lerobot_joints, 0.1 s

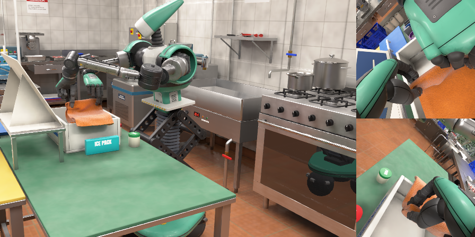R joints 85 15 -73 90 92 -62 -21, 448 149 186, 0 11 -99, 0 99 11, 6, tips 15 28 125, 24 48 125, 7 49 126, -10 43 56, -22 42 51. L joints 89 36 -69 70 104 -86 -57, 573 147 186, -1 11 -99, 1 99 11, 6, tips 16 -41 124, 23 -64 125, 8 -59 125, -10 -43 56, -22 -42 51. Torso joints 236. Base. Camera 1091 1772 548, -54 -81 -24, -83 55 3
{"right_j1.pos": 85.4, "right_j2.pos": 15.3, "right_j3.pos": -73.3, "right_j4.pos": 89.6, "right_j5.pos": 92.5, "right_j6.pos": -62.1, "right_j7.pos": -20.9, "right_grip.pos": 6, "right_thumb_x.pos": 14.6, "right_thumb_y.pos": 27.9, "right_thumb_z.pos": 125.1, "right_index_x.pos": 24.4, "right_index_y.pos": 48.3, "right_index_z.pos": 125.1, "right_middle_x.pos": 6.6, "right_middle_y.pos": 48.7, "right_middle_z.pos": 126.3, "right_ring_x.pos": -9.8, "right_ring_y.pos": 42.6, "right_ring_z.pos": 55.6, "right_little_x.pos": -21.8, "right_little_y.pos": 41.7, "right_little_z.pos": 50.7, "left_j1.pos": 88.9, "left_j2.pos": 36.0, "left_j3.pos": -68.6, "left_j4.pos": 69.9, "left_j5.pos": 103.6, "left_j6.pos": -86.4, "left_j7.pos": -56.8, "left_grip.pos": 6, "left_thumb_x.pos": 15.9, "left_thumb_y.pos": -40.5, "left_thumb_z.pos": 123.9, "left_index_x.pos": 23.0, "left_index_y.pos": -63.7, "left_index_z.pos": 124.6, "left_middle_x.pos": 7.7, "left_middle_y.pos": -59.2, "left_middle_z.pos": 124.7, "left_ring_x.pos": -10.5, "left_ring_y.pos": -43.2, "left_ring_z.pos": 55.7, "left_little_x.pos": -22.0, "left_little_y.pos": -41.9, "left_little_z.pos": 51.0, "t1.pos": 236.4, "forward.pos": 0.0, "left.pos": 0.0, "turn_left.pos": 0.0}

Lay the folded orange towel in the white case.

{"right_j1.pos": 82.5, "right_j2.pos": 20.7, "right_j3.pos": -73.9, "right_j4.pos": 93.8, "right_j5.pos": 91.9, "right_j6.pos": -62.1, "right_j7.pos": -22.9, "right_grip.pos": 1, "right_thumb_x.pos": 19.6, "right_thumb_y.pos": 67.9, "right_thumb_z.pos": 108.1, "right_index_x.pos": 17.5, "right_index_y.pos": 30.7, "right_index_z.pos": 117.2, "right_middle_x.pos": 3.8, "right_middle_y.pos": 30.9, "right_middle_z.pos": 115.2, "right_ring_x.pos": -10.2, "right_ring_y.pos": 42.4, "right_ring_z.pos": 55.9, "right_little_x.pos": -21.4, "right_little_y.pos": 41.5, "right_little_z.pos": 51.0, "left_j1.pos": 86.2, "left_j2.pos": 33.7, "left_j3.pos": -69.5, "left_j4.pos": 71.0, "left_j5.pos": 102.6, "left_j6.pos": -81.8, "left_j7.pos": -55.4, "left_grip.pos": 0, "left_thumb_x.pos": 19.4, "left_thumb_y.pos": -70.7, "left_thumb_z.pos": 107.6, "left_index_x.pos": 21.5, "left_index_y.pos": -50.5, "left_index_z.pos": 119.6, "left_middle_x.pos": 5.4, "left_middle_y.pos": -43.3, "left_middle_z.pos": 116.9, "left_ring_x.pos": -10.2, "left_ring_y.pos": -42.8, "left_ring_z.pos": 55.7, "left_little_x.pos": -21.6, "left_little_y.pos": -41.9, "left_little_z.pos": 51.0, "t1.pos": 236.0, "forward.pos": 0.1, "left.pos": 0.2, "turn_left.pos": 0.0}
